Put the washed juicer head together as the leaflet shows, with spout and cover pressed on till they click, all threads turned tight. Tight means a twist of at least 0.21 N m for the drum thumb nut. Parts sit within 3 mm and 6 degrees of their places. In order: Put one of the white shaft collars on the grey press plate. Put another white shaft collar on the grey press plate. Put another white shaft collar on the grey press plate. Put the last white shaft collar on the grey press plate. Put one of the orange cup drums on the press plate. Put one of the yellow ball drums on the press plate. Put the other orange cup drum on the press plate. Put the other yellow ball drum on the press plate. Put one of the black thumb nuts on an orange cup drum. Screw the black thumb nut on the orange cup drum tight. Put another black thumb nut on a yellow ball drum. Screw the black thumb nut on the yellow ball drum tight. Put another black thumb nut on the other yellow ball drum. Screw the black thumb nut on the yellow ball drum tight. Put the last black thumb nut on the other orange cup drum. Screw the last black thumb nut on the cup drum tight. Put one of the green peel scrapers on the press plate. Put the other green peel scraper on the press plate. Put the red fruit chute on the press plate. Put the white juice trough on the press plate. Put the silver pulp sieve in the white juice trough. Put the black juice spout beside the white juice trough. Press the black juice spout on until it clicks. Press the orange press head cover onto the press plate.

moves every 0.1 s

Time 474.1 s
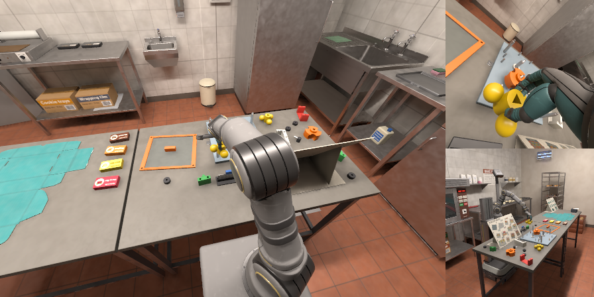C547 R499638387500600500512500599033t513515604i518561605m504561605e516556292 E488547

R521479551500489500500
R517483540501491501500
R511489525
hold
hold
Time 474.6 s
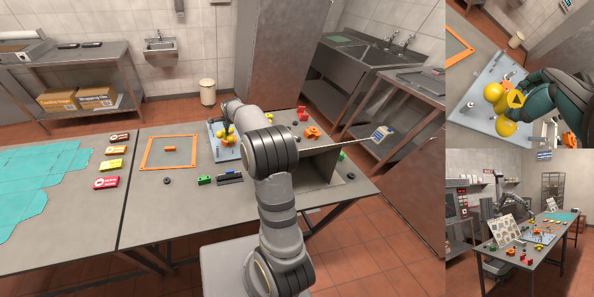C547 R505632402500600500501500600033t513515604i518561605m504561605e521560302 E488547

hold
R501499501
hold
hold
hold
B500496500
